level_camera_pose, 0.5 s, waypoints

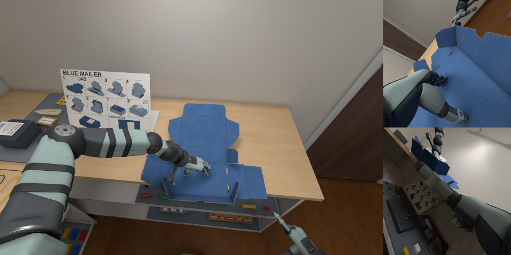R 328 748 146, -31 81 49, -30 -58 76, 47, tips 103 16 35, 22 117 86, 5 34 54, -9 31 49. L 18 677 337, 2 100 0, -100 2 -10, 81, tips 13 7 103, 17 -88 105, 3 -90 105, -10 -90 102. Base. Head 6 49. Camera 1511, 0 75 66, 100 0 0
R582687286469581549470442576047t500500500i500500500m500500500r500500500 L504669334502600500400502490081t500500500i500500500m500500500r500500500 B500500500 E500500

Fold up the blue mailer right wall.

R576690301469581549470443576047t501500500 L504671334500600500400500490081t500499500i500499499m499498500
